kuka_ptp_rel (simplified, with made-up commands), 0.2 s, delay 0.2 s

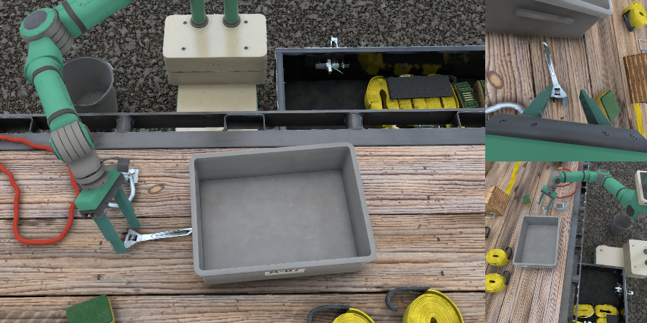R joints 66 77 -79 95 -99 70 -52, 751 -157 478, 45 29 -84, 89 -26 38, 70. Camera 1189 127 1675, -47 -1 -88, 1 100 -1

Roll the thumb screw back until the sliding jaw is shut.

PTP_REL {A1 0.01, A2 0.00, A3 0.02, A4 -0.21, A5 0.08, A6 -0.01, A7 -0.22}
